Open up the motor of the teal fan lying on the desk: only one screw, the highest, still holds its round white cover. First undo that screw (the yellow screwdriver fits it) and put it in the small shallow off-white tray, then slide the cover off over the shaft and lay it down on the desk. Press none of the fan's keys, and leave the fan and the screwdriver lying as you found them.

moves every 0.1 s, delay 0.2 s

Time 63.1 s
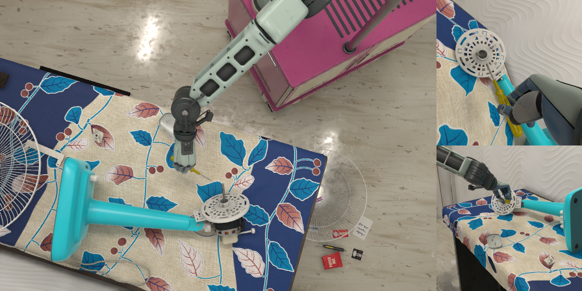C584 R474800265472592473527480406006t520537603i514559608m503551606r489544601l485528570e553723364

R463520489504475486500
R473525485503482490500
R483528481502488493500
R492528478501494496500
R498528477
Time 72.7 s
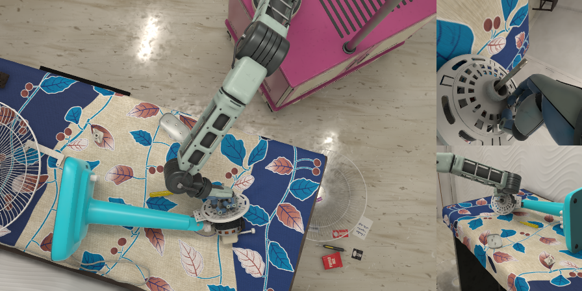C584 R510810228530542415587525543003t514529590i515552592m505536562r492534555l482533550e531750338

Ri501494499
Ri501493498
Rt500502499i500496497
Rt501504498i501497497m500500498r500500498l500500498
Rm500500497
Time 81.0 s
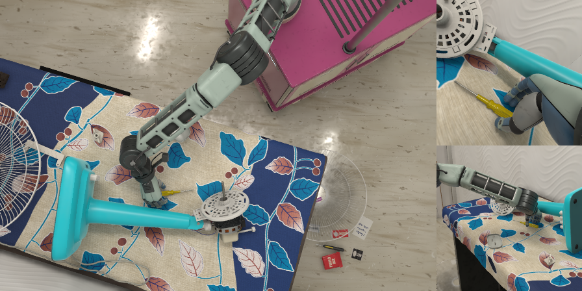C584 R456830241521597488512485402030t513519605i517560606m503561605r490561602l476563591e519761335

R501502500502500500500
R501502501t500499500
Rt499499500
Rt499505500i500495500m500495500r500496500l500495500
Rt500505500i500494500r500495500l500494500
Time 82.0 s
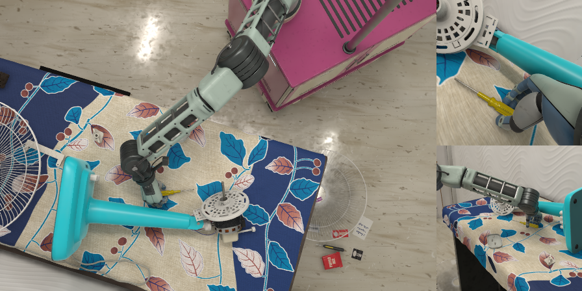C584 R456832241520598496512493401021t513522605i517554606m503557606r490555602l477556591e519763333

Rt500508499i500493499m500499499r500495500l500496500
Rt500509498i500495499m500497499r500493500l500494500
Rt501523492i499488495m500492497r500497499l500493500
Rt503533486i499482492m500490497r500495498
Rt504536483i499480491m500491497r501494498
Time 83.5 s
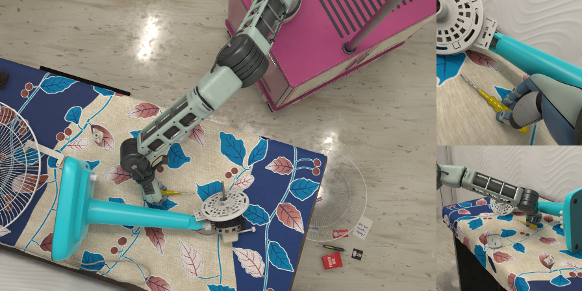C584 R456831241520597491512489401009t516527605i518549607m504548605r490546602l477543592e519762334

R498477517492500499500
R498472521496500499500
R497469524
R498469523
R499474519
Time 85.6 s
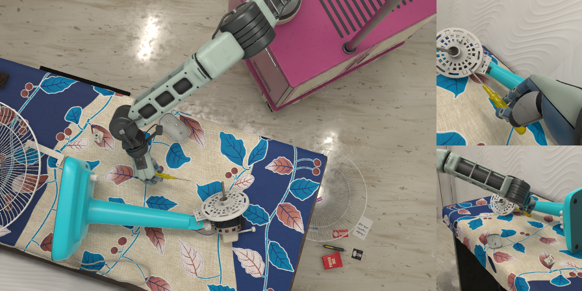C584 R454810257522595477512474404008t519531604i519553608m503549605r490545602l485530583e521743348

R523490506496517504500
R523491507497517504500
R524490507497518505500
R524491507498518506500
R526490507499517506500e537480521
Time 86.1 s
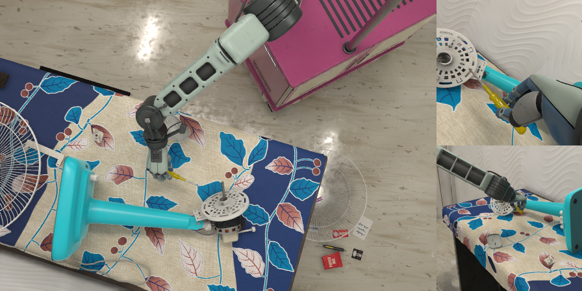C584 R463807259511594468490469405008t519531604i519554608m503549605r490545602l485530583e536732355

R527490507500517506500
R528490506501517507500
R528489507502517507500
R529489507503517506500
R528489506503517506500
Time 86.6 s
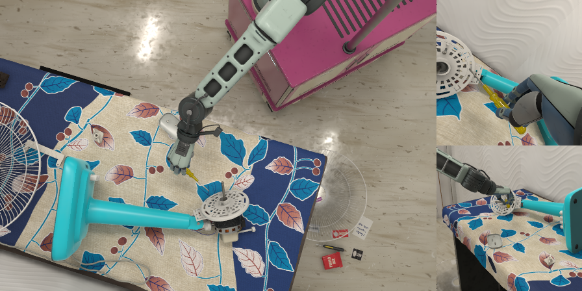C584 R477802263487593467461465415008t519531604i519554608m503549605r490546602l485530583e554721367

R529489506504517507500
R530489505506517507500
R528489505507516506500
R526489505507516506500
R527490505507516506500
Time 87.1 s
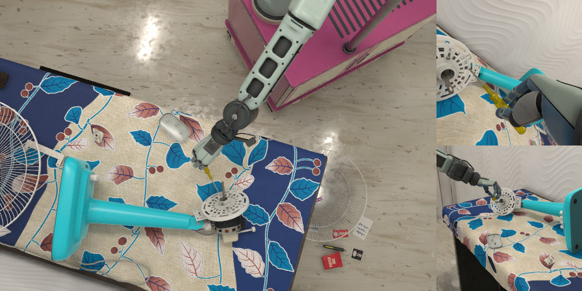C584 R492796267468593481440465428008t519531604i519554608m503549605r490546602l485530583e569716376

R526491504507516506500
R521494499507514505500
R517499493506511504500
R511505486503506502500
R505510483
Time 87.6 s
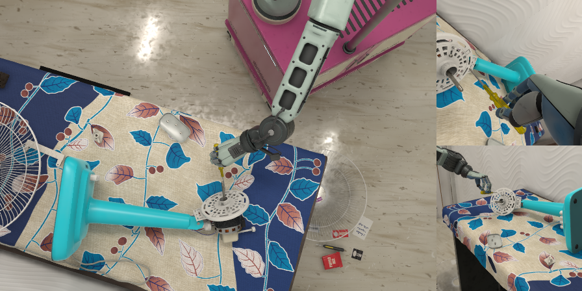C584 R504793269458591502426466442008t519531604i519554608m503549605r490546602l485530583e575717376

R502511483
R502509484
R501505491
hold
hold
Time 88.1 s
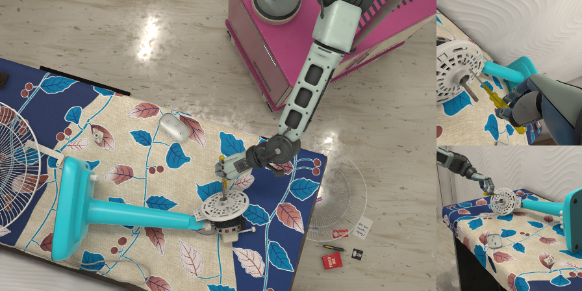C584 R507798261456590507423467445008t519531604i519554608m503549605r490546602l485530583e578724366

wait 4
R500498501
hold
hold
hold
R499501498
R499503495
R499502496
hold
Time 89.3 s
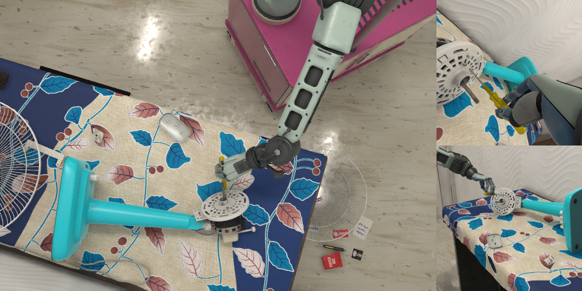C584 R507798259457590506423467445008t519531604i519554608m503549605r490546602l485530583e578724365

hold
hold
R501499500
R501499499
R501499497
R501500497
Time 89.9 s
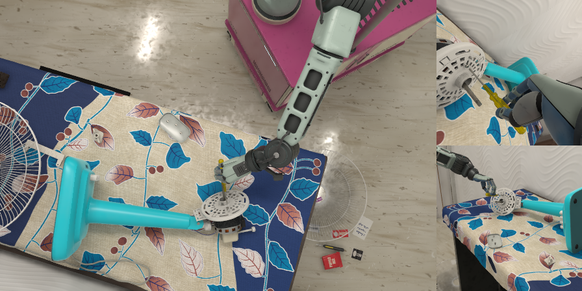C584 R507799258457590506423467445008t519531604i519554608m503549605r490546602l485530583e578725363

R501500497
R501500497
hold
hold
hold
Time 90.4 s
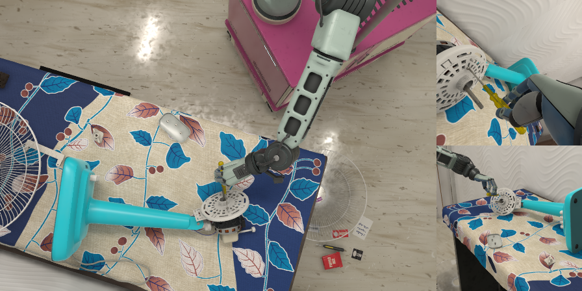C584 R507800256456590507423467445008t519531604i519554608m503549606r490546602l485530583e578726362

R502500500500498505500
R503500500499496510500
R503501500498495513500
R503501500498494516500
R504501501498493519500
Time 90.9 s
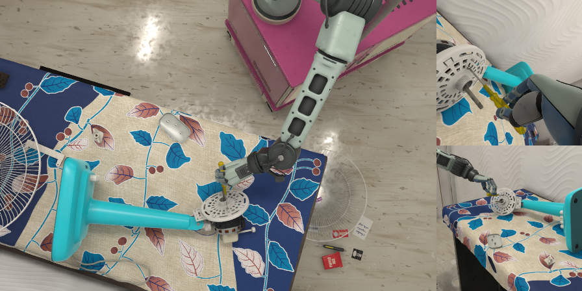C584 R507800256450586505427461443008t519531604i519554608m503549606r490546602l485530583e582728361

R504501501498493521500e540522491
R503502501498493522500
R503502502498492522500
R503502502498492522500
R502501502498493521500
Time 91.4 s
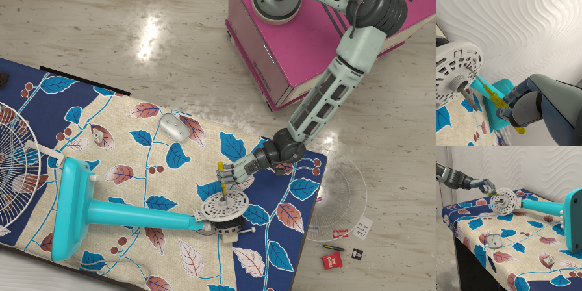C584 R507800256423564494453437438008t518531604i519554608m503549606r489546602l485530583e601737358

R502501501498494518500
R501500501498495513500
R501500501499497507500
hold
hold
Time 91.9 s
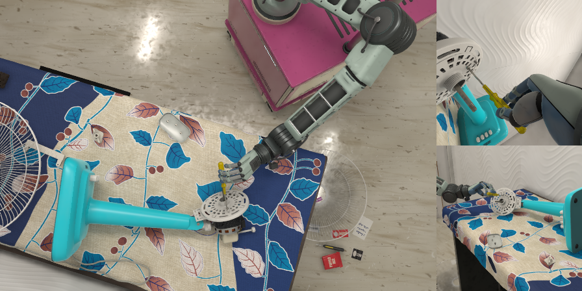C584 R508800256408533480486423437008t518531604i519554608m503549606r489546602l485530583e614751352

R500498503
R500497506500501499500
R501496506499505491500
R502495504499509482500
R501494502501512473500
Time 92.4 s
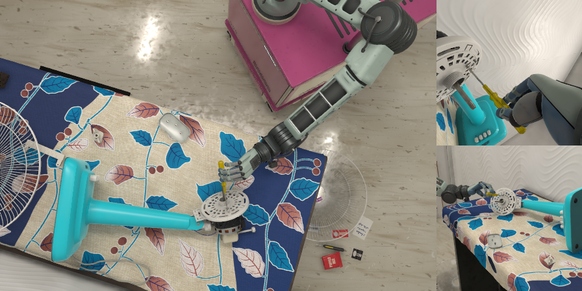C584 R508800257408534482484424437008t519531604i519554608m503549606r489546602l485530583e614751352

R499494500503513466500
R497493499504512464500
R496493499504512463500
R496494500504513463500
R495495500504513463500
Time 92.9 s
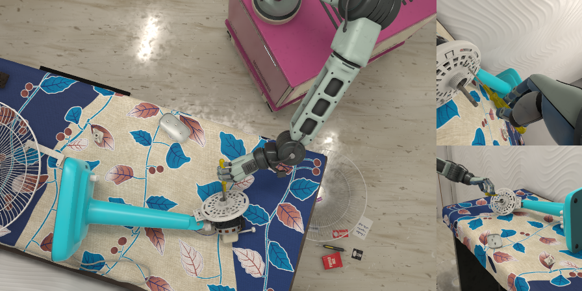C584 R507799258439579503433451444008t519531604i519554608m503549606r489546602l485530583e594732360

R494496500504513463500
R494498500504513464500
R494499501504514463500
R494500501504514463500
R493501501504514462500
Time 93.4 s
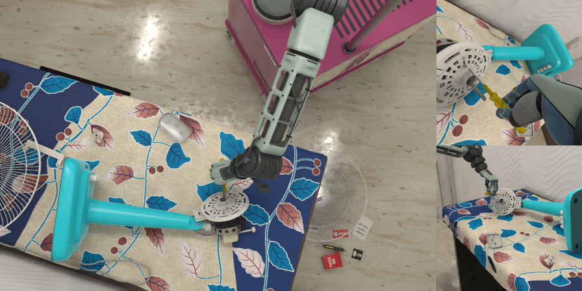C584 R507798258507598518408513463008t519531604i519554608m503549606r489546602l485530583e563726360

R494503502504513463500
R494505503504514462500
R495505502504514462500
R495505503505514463500
R496506503505514462500
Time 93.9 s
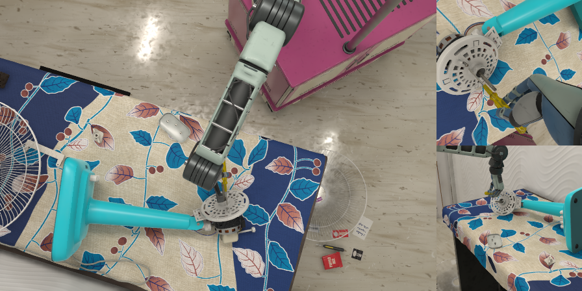C584 R506798258572568514433573487008t519532604i519554608m503549606r489546602l485530583e538734352

R497507503505514462500
R497508504505514462500
R499508504505513462500
R500509504505513463500
R500509504505514463500e475515502
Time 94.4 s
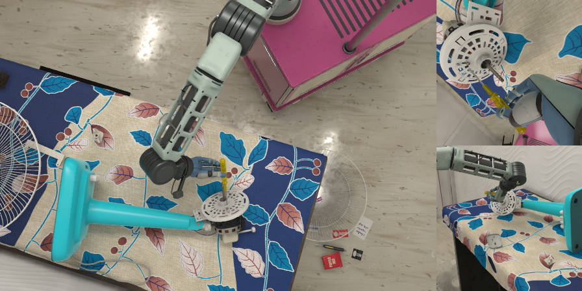C584 R506797259599511498489599503008t519532604i519554608m503549606r489546602l485530583e515745349

R501508504505513463500
R502506502504511469500
R502505501503509476500e481508506
R502503501502506484500e483506507
R501502501502503490500e487505506
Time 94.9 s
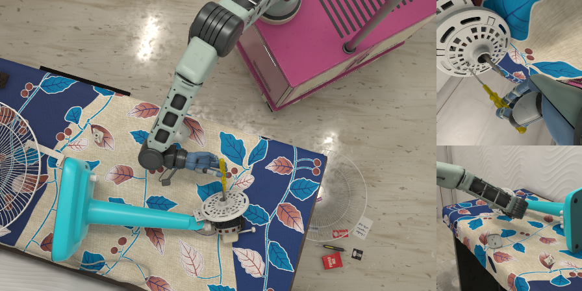C584 R505798259582449474554584505008t519532604i519554608m503549606r489546602l485530583e502751351

R502500501501501495500
hold
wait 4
R501500500
hold
hold
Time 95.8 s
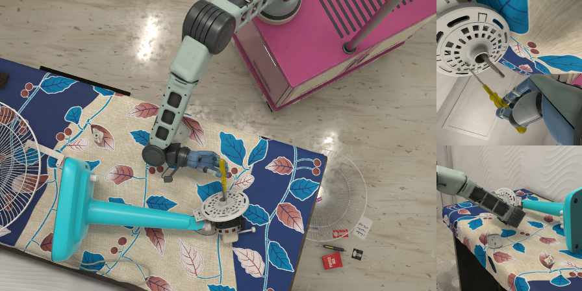C584 R505799259570437468568573504008t519532604i519554608m503549606r489546602l485530583e497753354

hold
R502499499
R502500497
R502501496
R501501496
R501500496
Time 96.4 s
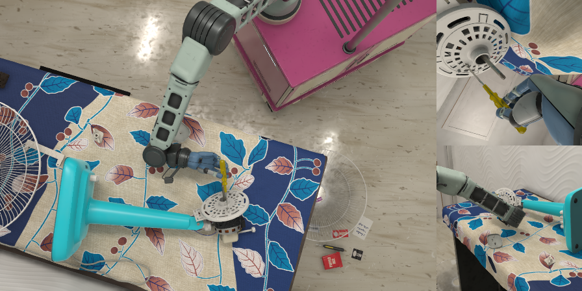C584 R505800258570437468568573504008t519532604i519554608m503549606r489546602l485530583e497754353

R501500497
hold
hold
hold
hold
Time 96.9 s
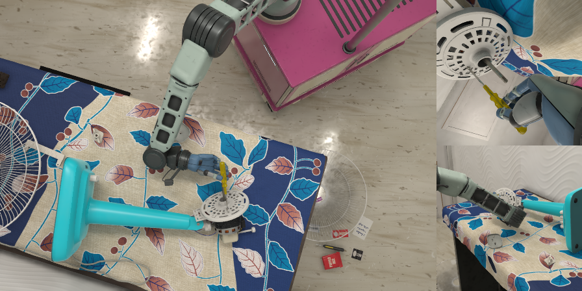C584 R505800257570437468568573504008t518531604i519554608m503549606r489546602l485530583e497755352

R501499498500499504500
R500498498499497509500
R500497497498496514500
R500497497498495517500
R500496497498493520500
R500495498498492522500
R500495498498492523500
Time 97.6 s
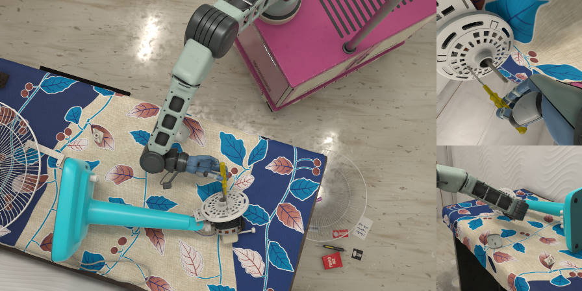C584 R505800256581447473556583506008t518532604i519554608m502550606r489546602l485530583e499754351

R500495498498492523500
R500494498497492523500
R501494499497492523500
R502495499497492523500
R502495499498492523500
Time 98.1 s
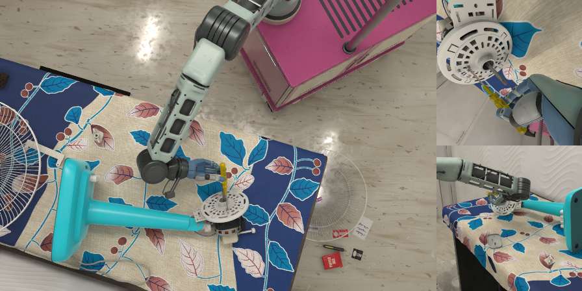C584 R505799256599487489513599506008t518532604i519554608m502550606r489546602l485530583e507751349

R502495499498492523500
R502495499497492522500
R503495499497493518500
R502496499498495514500
hold
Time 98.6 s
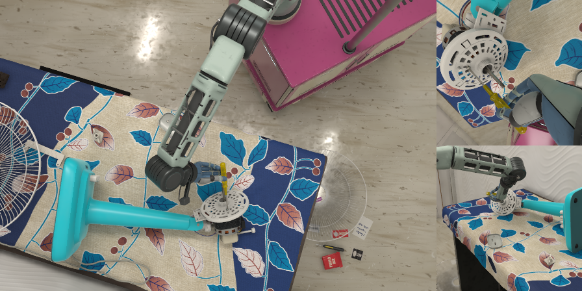C584 R506799256596528504472596500008t518532604i519554608m502550606r489546602l485530583e518745348

R501498500500499503500
hold
hold
R500497506
R500495512
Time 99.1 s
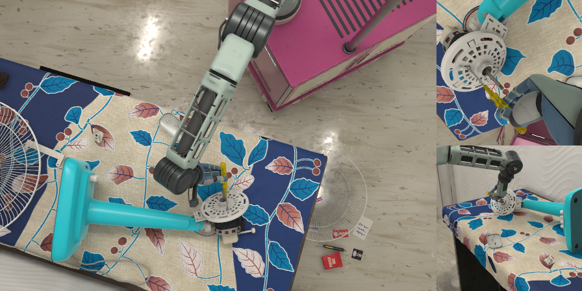C584 R506799256591540508460592498008t518532604i519554608m502550606r489546602l485530583e522743348

R498492518
R497492524
R495489531498499501500
R492488534496497502500
R485492524491491506500
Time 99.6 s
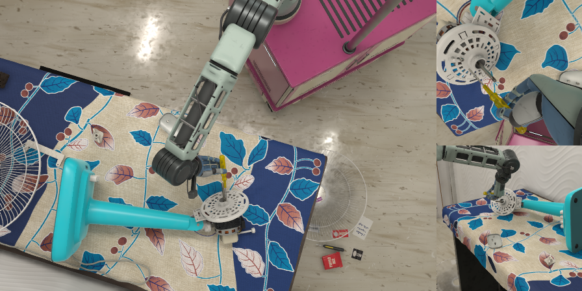C584 R505797263591540507460592497008t518532604i519554608m503550606r489547602l485530583e523737353

R480498509485484509500e500492510
R478502499482481511500
R478503495481480512500
R478504494480479512500
R478504494480480511500
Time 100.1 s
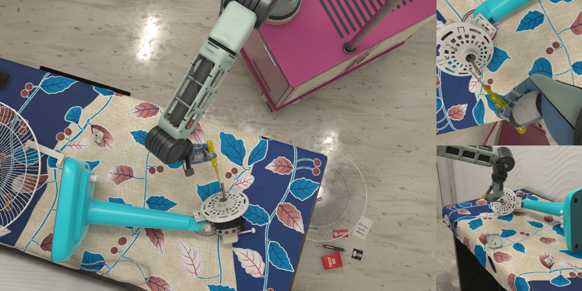C584 R496795272584553516453583470008t518532604i519554608m503550606r489547602l485530583e523730362

R478504494480480511500
R478505494480480512500
R479505495481480512500
R478504495480480511500
R478504495480481511500
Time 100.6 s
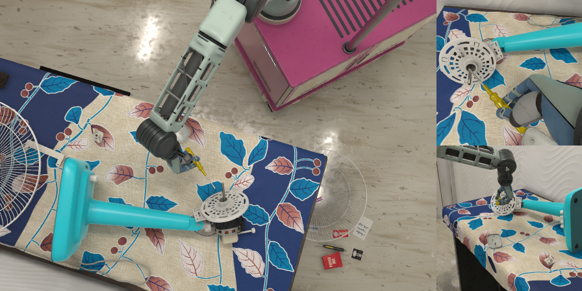C584 R485798268565573520458557429008t518532604i519554608m503550606r489547602l485530583e518730366

R477505495480480512500
R479505495481480511500
R479506496481480511500
R479506496480480511500
R478507495480480511500
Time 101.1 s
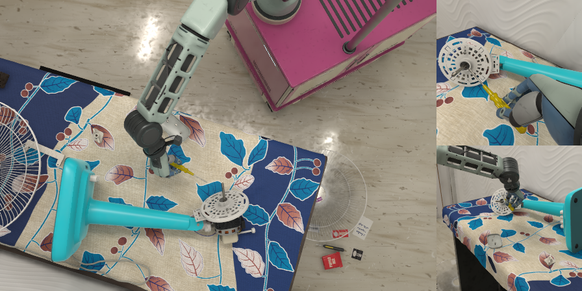C584 R471802264542590509483518403008t518532604i519554608m503550606r489547602l485530583e507731372

R478508493480480511500
R479513490481481511500
R484519485485485509500e471527495
R491523480490490506500
R497526477495495503500
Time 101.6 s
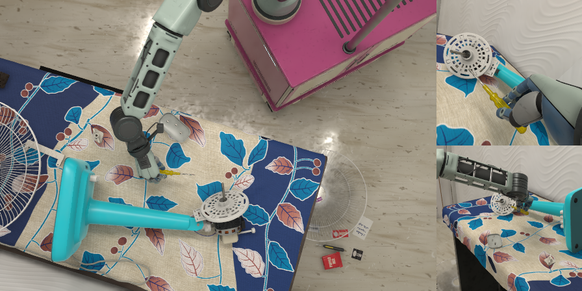C584 R457808259522596483524478406008t518532604i519554608m503550606r489547602l485530583e490741377

R500528477498498501500
R502525478
R502522480501500500500
R502516483504500500500
R502512487506500500500
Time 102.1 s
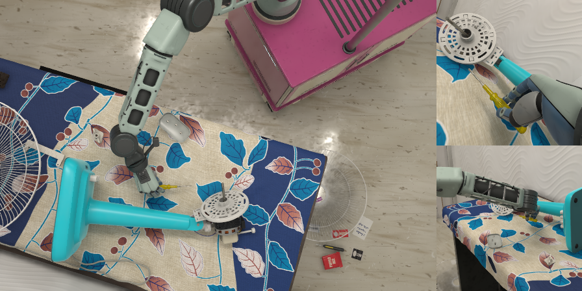C584 R454822247519595476535470411008t518532604i519554608m503550606r489547602l485530583e482755368

R501509491507501501500
R501508495507501501500
R501507498507500501500
R501507500507500501500
R501503500504500500500
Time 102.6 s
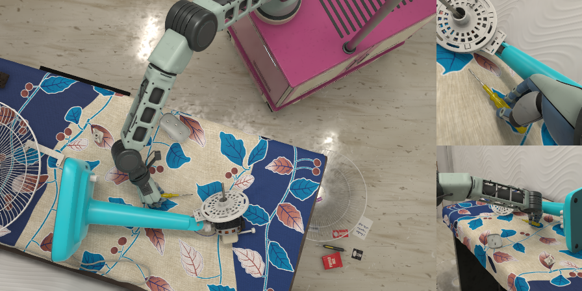C584 R455830241518597486534480408008t518532604i519554608m503550606r489547602l485530583e485762357

hold
hold
hold
Rt495514495i499492497m501500500r500504500l497509505
Rt493487500i499504496m501509499r499514500l492529508
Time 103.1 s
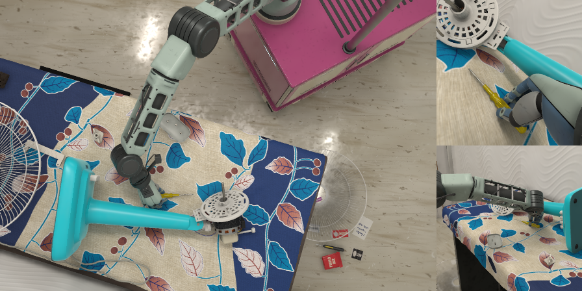C584 R455832241518598493535487407008t518532604i519554608m503550606r489547602l485530583e486764354

Rt492482500i499511497m501512499r500515500l493528508
Rt493480499i499510495m501512498r501511499l494525504
Rt498490500i500506499m500507499r501508498l497517501
Rt501499500i500499500m500501500r501504498l498514500
Rt503506501i500501502m500501501r500504499l499507500
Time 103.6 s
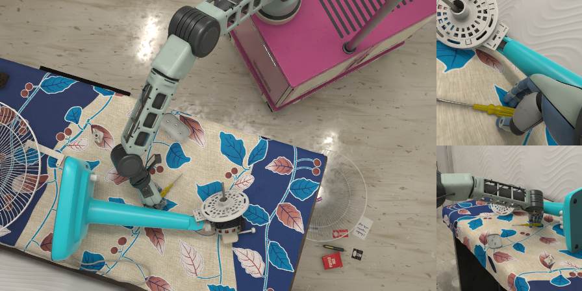C584 R455831241518598492535486407032t511517604i518562604m504561605r489564603l478555592e486763355

Rt503518498i500495501m500497500r500500501l500499500
Rt504529492i500489498m500494498r500497501l501495500
R501501500t501499500i500499500m500498500r500498501l501497500
Rt501500500i500499500m500498500l500494500
Rt501503499i500497500m500497500r500498500
